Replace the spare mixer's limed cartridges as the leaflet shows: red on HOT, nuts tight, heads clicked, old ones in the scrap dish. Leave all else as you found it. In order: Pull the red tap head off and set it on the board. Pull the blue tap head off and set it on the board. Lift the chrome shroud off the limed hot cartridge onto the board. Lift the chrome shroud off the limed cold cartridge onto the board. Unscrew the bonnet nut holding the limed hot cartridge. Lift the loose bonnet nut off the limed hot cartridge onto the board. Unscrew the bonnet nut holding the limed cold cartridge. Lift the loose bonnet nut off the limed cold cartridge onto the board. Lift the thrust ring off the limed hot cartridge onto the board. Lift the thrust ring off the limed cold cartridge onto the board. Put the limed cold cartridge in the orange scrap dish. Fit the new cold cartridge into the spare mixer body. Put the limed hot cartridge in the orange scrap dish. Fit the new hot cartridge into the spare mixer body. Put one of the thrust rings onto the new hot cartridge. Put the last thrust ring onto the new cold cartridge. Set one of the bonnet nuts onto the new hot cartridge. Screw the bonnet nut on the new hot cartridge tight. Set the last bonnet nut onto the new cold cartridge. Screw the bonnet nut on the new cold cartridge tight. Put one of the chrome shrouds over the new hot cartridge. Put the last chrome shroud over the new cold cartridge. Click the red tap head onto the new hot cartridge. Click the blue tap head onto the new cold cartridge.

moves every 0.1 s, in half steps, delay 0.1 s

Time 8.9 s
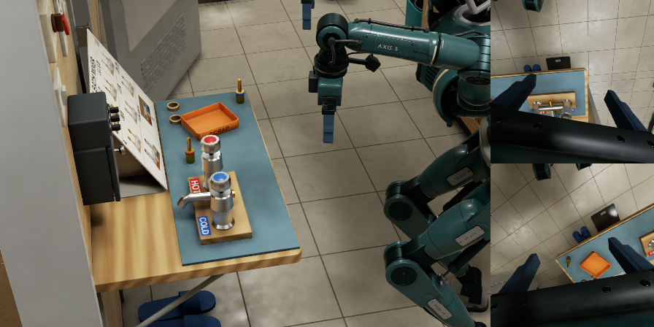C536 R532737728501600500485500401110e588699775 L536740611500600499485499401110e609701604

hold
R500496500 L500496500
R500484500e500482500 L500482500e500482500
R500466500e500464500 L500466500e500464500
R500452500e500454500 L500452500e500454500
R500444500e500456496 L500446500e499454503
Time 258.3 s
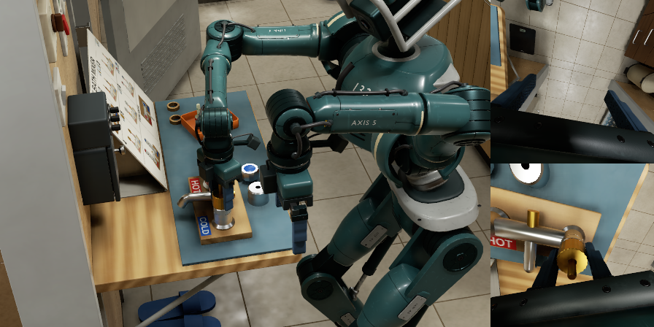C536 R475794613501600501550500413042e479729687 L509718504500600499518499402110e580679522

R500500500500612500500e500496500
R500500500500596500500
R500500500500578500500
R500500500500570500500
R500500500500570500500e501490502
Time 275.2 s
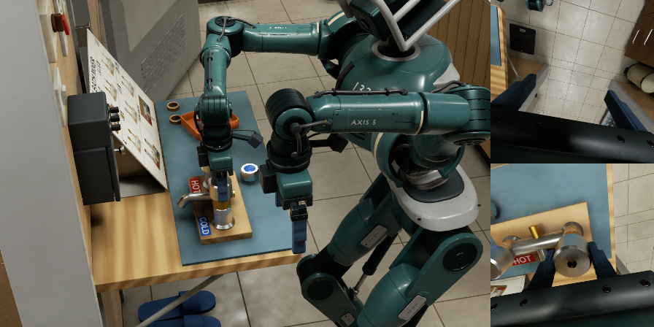C536 R475786613501600501517500402050e479726687 L509718504500600499518499402110e580679522

hold
hold
R500512500
R500524500
R500530500
R500528500
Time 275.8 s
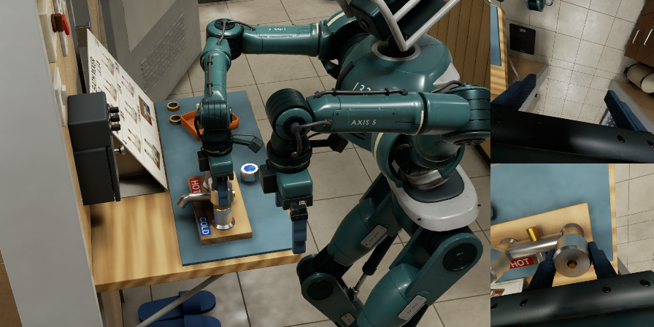C536 R475790613501600501517500401050e479728687 L509718504500600499518499402110e580679522

R500522500
R500514500500500500513
hold
hold
hold
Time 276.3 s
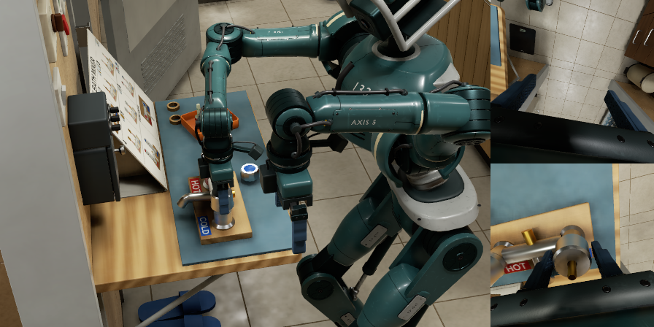C536 R475794613501600501517500401063e479731687 L509718504500600499518499402110e580679522

hold
hold
R500484500
R500468500
R500454500
R501448502e503466501
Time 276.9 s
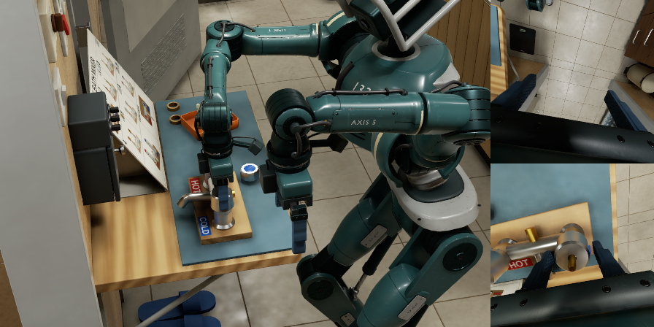C536 R475789613501600501517500401063e479729687 L509718504500600499518499402110e580679522

R500446500
R500446504500500500503
R501444527
R500444555
R501462581
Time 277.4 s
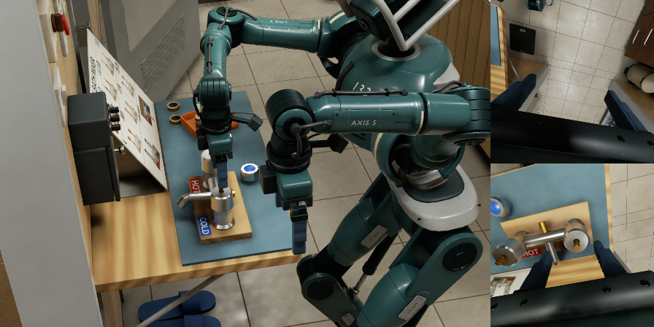C536 R475775616500600500517500401066e480721690 L509718504500600499518499402110e580679522

R501486598
R500504605e521504605
R500514605e527508599
R500520605e533514598
R499526603e539520597
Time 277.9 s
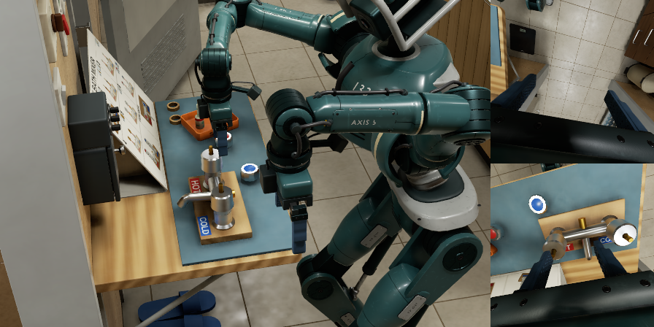C536 R475773642500600500517500401066e484720714 L509718504500600499518500402110e580679522

R498530601e545522591
R498532601e551522586
R500534600
R499538598
R498542597
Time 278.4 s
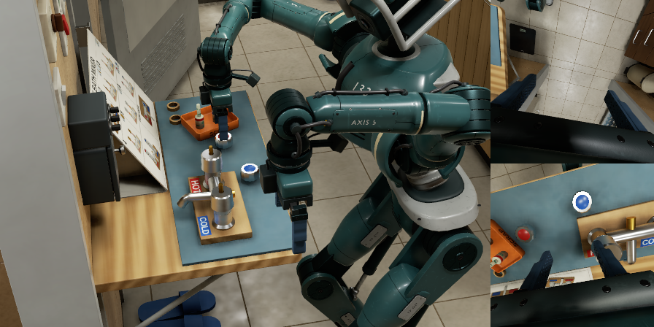C536 R475781669501600500517500402066e497726738 L509718504500600499518500402110e580679522

R499544594501500502500
R500552591
R500558584
R499558564
R498552542
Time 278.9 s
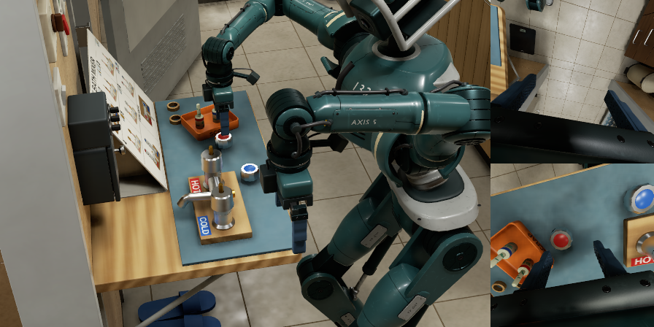C536 R475795693500600500517500402066e514733755 L509718504500600499518499402110e580679522

R498534522
R499512507
hold
hold
R500522500
R499544498
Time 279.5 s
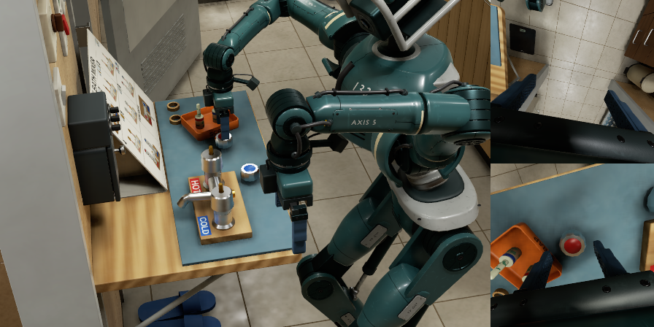C536 R475801697500600500517500402066e518735757 L509718504500600499518499402110e580679522

R500554500e490506494
R500550500
R499534498
R502518499
R500504500
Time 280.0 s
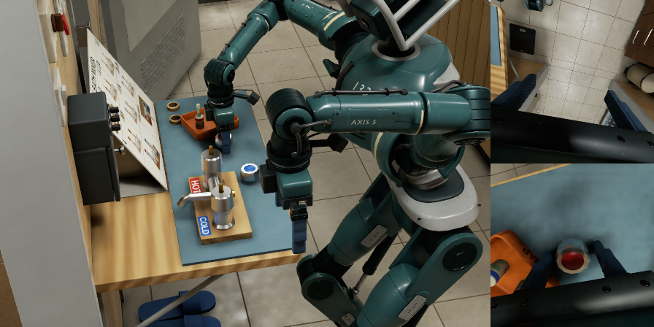C536 R475812697500600501517500402066e516737756 L509718504500600499518499402110e580679522

hold
R500500500500500500460
R500500500500500500460
R500500500500500500460
R500500500500500500460
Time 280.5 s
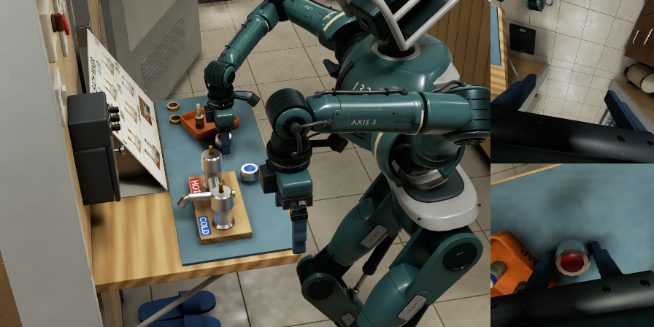C536 R475813697500600500517500402054e516737756 L509718504500600499518499402110e580679522

R500500500500500500460
R500500500500500500490
R500500500500500500490
R500500500500500500490
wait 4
R500476500
R500450500
R499422494
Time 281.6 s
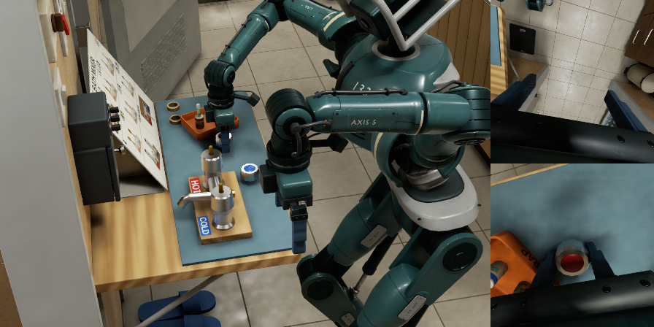C536 R475811697500600500517500402046e517737756 L509718504500600499518499402110e580679522

R499408482
R496400463
R494406444
R492418427e439466456
R490430414
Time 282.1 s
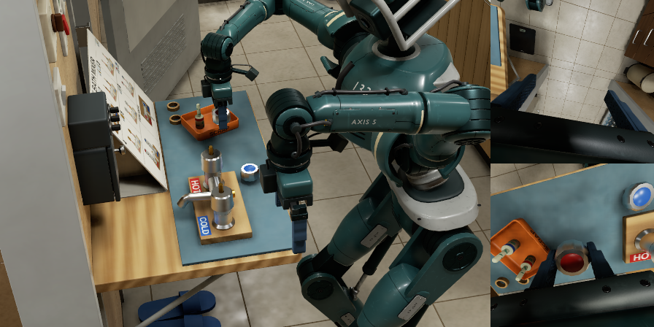C536 R474788690500600500517500402046e513732754 L509718504500600499518499402110e580679522

R487444405
R487456398
R486472396
R485484394e439480413
R489502408e452486421
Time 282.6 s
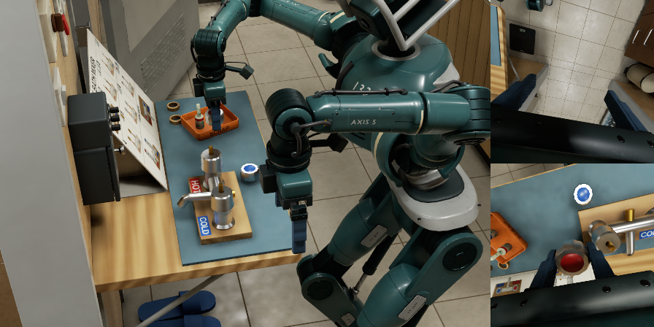C536 R471774665500600501517501401046e494724735 L509718504500600499518499402110e580679522

R491516430
R496516463
hold
hold
hold
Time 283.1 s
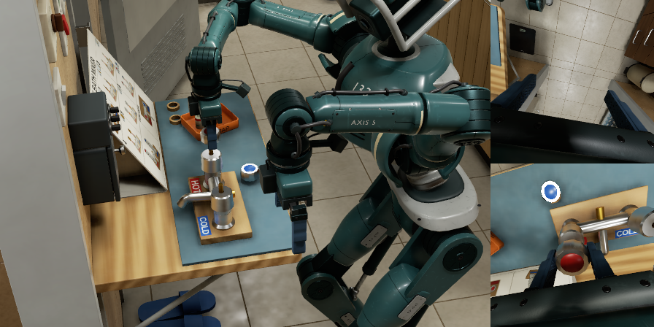C536 R469776649500600501517501401046e487723722 L509718504500600499518499402110e580679522

hold
hold
R498508501
R498516501
R498518501
R500516500
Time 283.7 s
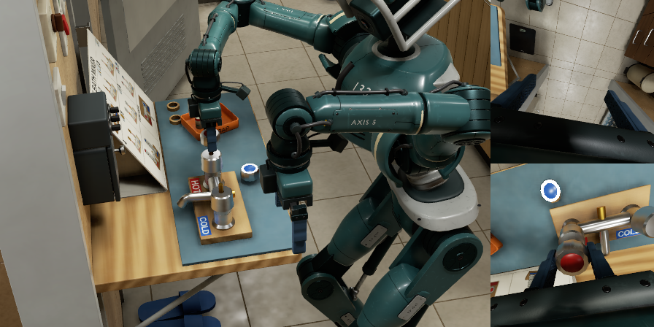C536 R469779650500600501517501401046e487724722 L509718504500600499518499402110e580679522

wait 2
R500500500
hold
R500502500
R500510500
R500520500
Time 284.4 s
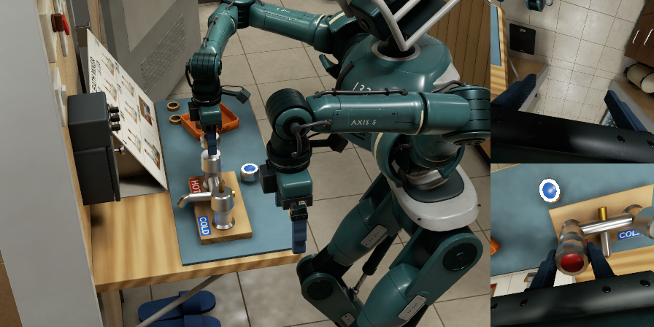C536 R469780650500600500517500401046e487725722 L509718504500600499518499402110e580679522

R500524500
R500520500
R500522500
R500520500501500497500
R500506500
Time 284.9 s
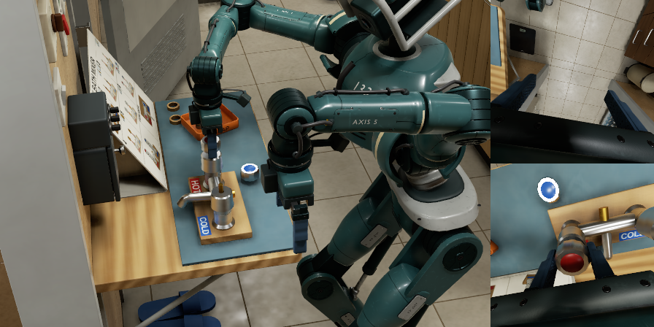C536 R469783650499600500517500401046e487726722 L510718504500600499518499402110e580679522

R500494500
R500492500
hold
hold
R500492500
hold
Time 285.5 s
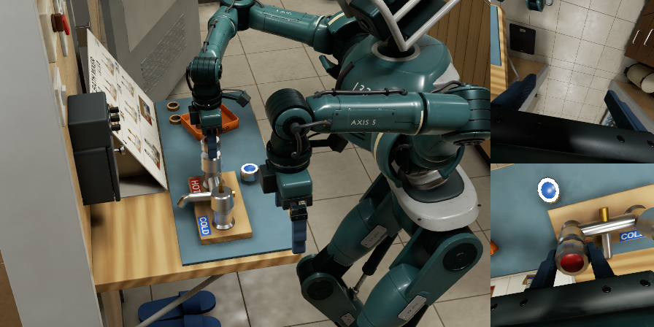C536 R469783650500600500517500401046e487727722 L509718504500600499518499402110e580679522

R500496500
R500498500499500498512
R500500500
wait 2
R501500502
R501486502
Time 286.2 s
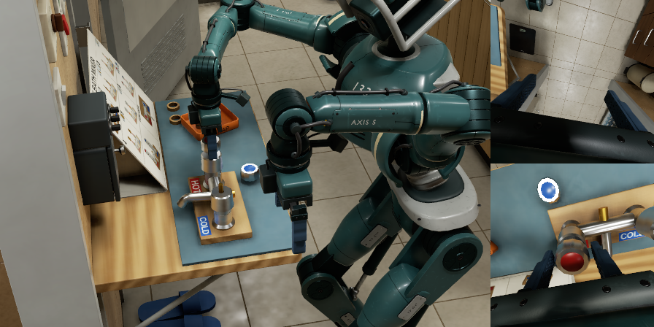C536 R469783650500600500517500401058e487727723 L509718504500600499518499402110e580679522

R500470500
R502456499
R505450502500500500507
R525448512e511470512
R549460523
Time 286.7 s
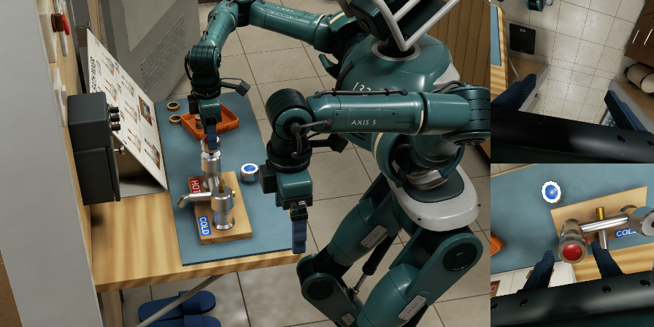C536 R469774650500600500517500401064e487723723 L509718504500600499518499402110e580679522

R567494532
R573534533
R565566531502500499500
R553584526
R539594517
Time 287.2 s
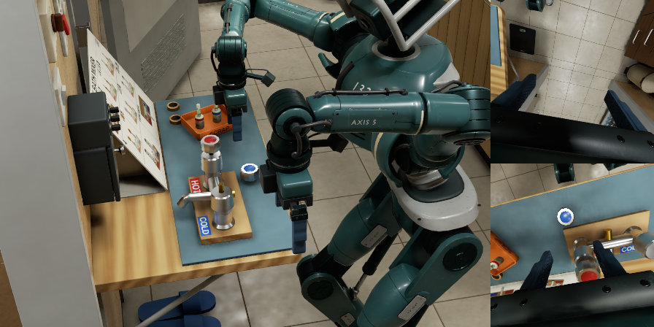C536 R485776657500600500517500401065e492724732 L509718504500600499518499402110e580679522

R526596511e504538511
R515586506
R506566503
R503538501
R500514500
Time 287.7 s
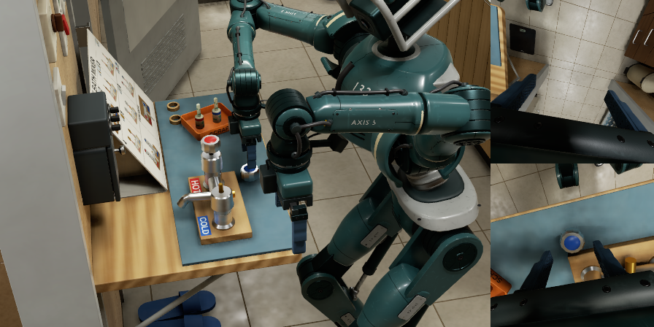C536 R492799660501600501517501402065e493734734 L509718504500600499518499402110e580679522

hold
hold
R498520501
R498542501
R500554500
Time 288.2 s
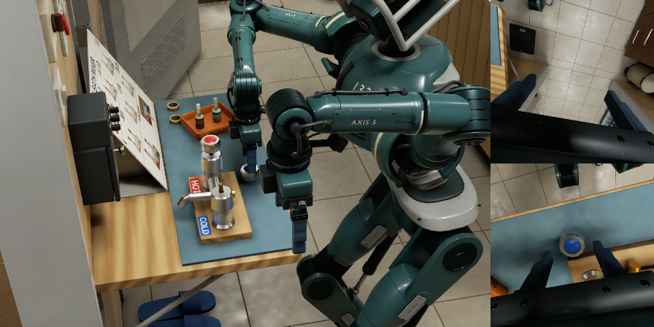C536 R491802660500600501517501401065e493735734 L509718504500600499518499402110e580679522

R499552498
R499536498
R500518500
hold
hold
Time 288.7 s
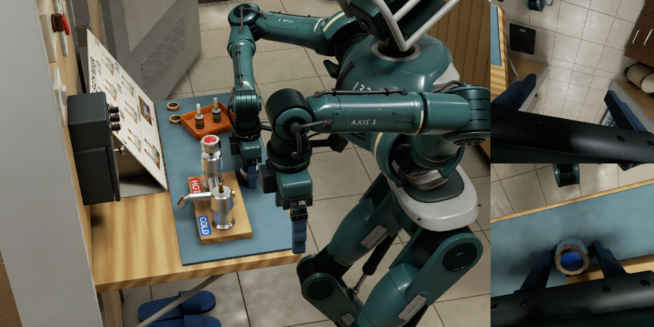C536 R491813660501600501517501402065e493741733 L509718504500600499518499402110e580679522

R500500500500502500460
R500500500500502500460
R500500500500500500460
R500498500500500500460
R500500500500500500460
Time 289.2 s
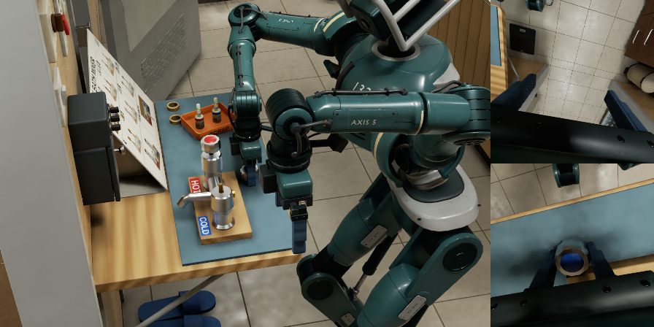C536 R491813660501600501517501401047e493741733 L509718504500600499518499402110e580679522

R500500500500500500490
R500500500500500500490
R500500500500500500490
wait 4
R500482500
R500462500
R500446500e501468506
R499438498
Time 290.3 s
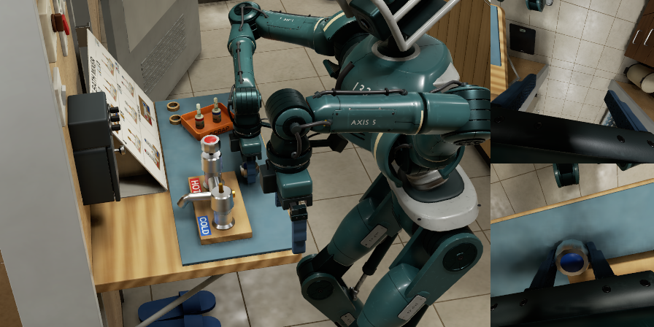C536 R491809660500600501516500401046e493739734 L509718504500600499518499402110e580679522

R496426489
R494416476
R487414455
R479422436
R472434420e462460423
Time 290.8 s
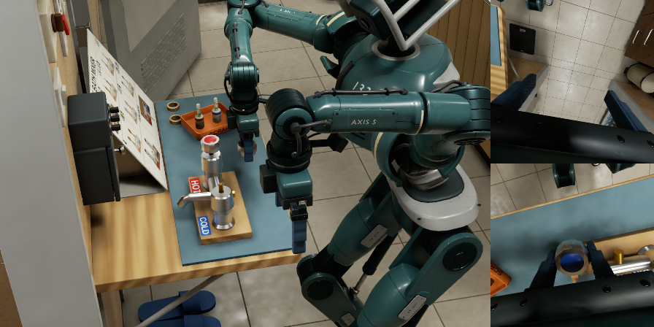C536 R490789655500600501516500401046e490730730 L509718504500600499518499402110e580679522

R470444412e465464410
R469456405e469470405
R467466402
R465478398
R465488403
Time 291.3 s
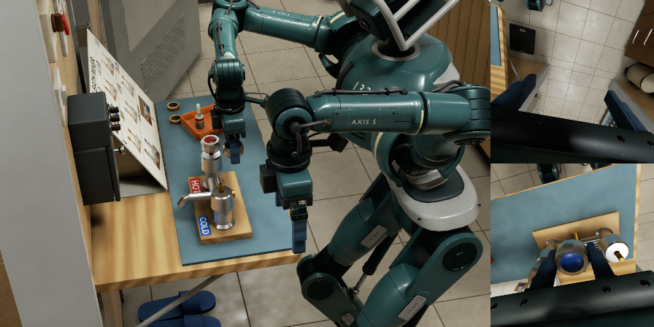C536 R482775632501600501516501401046e482721706 L509718504500600499518499402110e580679522

R471504418
R478516439
R486516466
hold
hold
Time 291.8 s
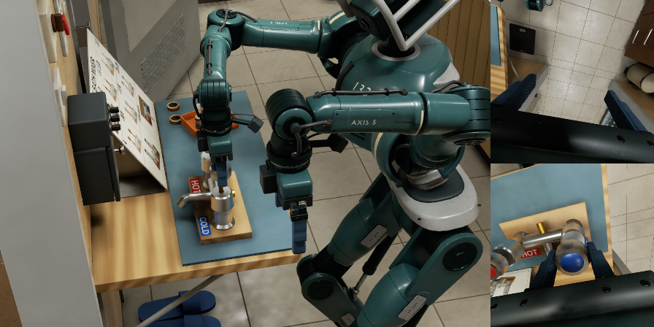C536 R475776613501600501516501401046e480722687 L509718504500600499518499402110e580679522

hold
hold
hold
R500504500
R500510500
R500512500
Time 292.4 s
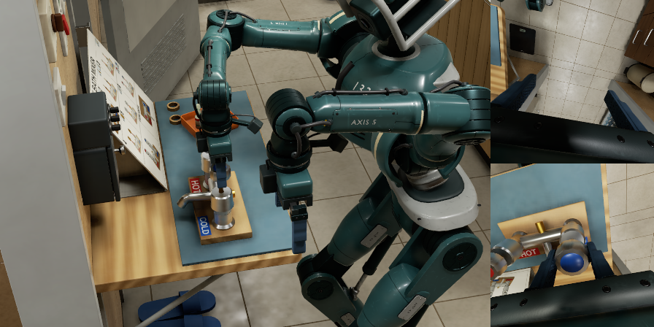C536 R475777613500600501516501401046e480722687 L509718504500600499518499402110e580679522

R502510499
R502512499
R500514500
hold
R500504500
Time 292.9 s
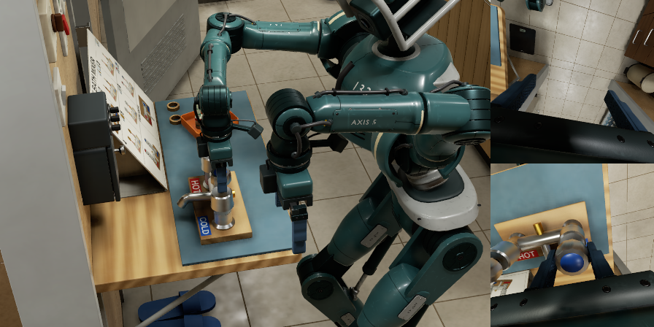C536 R475780613500600501516501401046e479724687 L509718504500600499518499402110e580679522

hold
hold
R500510500
R500522500
R500524500
R500520500
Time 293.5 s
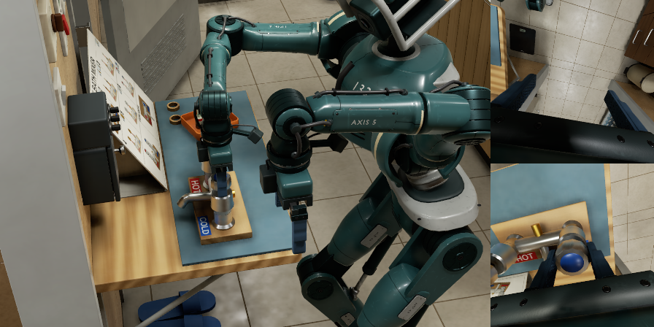C536 R475783613500600501516501401046e479726687 L509718504500600499518499402110e580679522

R500522500e500502500
R500520500
R503506501
R503496501
R503492501
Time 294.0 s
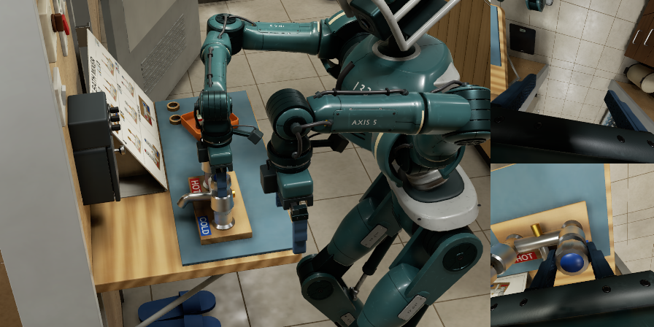C536 R475783613500600501516501401046e479725687 L509718504500600499518499402110e580679522

hold
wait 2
R502496499
R502500499499500498512
hold
hold
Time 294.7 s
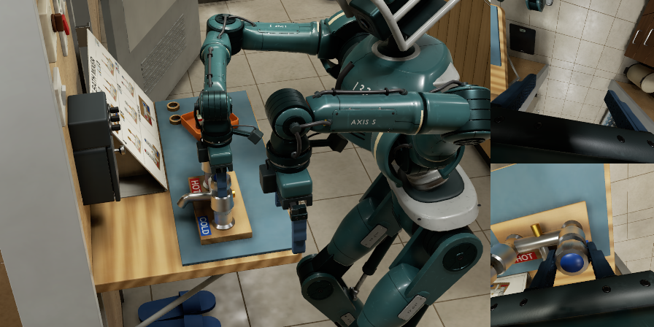C536 R475783613500600500516500401052e479725687 L509718504500600499518499402110e580679522

hold
R498496501
R501480502
R500460500
R500450500
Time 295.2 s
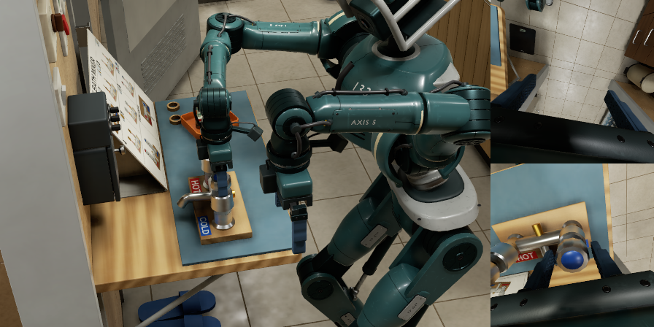C536 R475780613501600500516500401058e479724688 L509718504500600499518499402110e580679522

R500450500
R502446499
R505444502
R523438504
R541436508e510458506
